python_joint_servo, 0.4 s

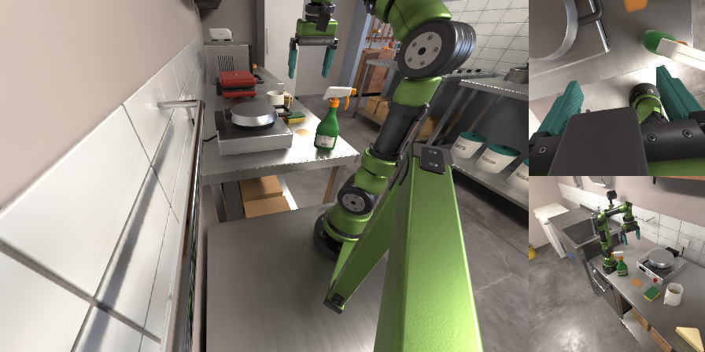R joints 8 -7 -21 76 -52 128 -25, 248 -177 269, 10 -13 -99, -79 -62 0, 94. Camera 25 427 378, 41 -66 -63, -85 -53 0
arm.servo_j([0.135, -0.127, -0.373, 1.322, -0.915, 2.239, -0.439])
arm.gripper.move(0.094)

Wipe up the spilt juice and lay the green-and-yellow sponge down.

arm.servo_j([0.156, -0.122, -0.395, 1.310, -0.913, 2.234, -0.425])
